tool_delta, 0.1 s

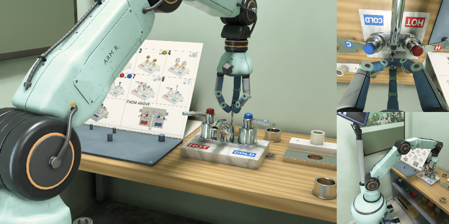R 175 277 1071, 0 100 -1, -63 1 78, 8, tips 0 -12 146, 10 6 146, -10 6 146. Base. Camera 387, 0 26 96, 100 -1 0

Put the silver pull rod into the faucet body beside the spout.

R500500501500500500492t500502498i496498498m504498498 B500500500
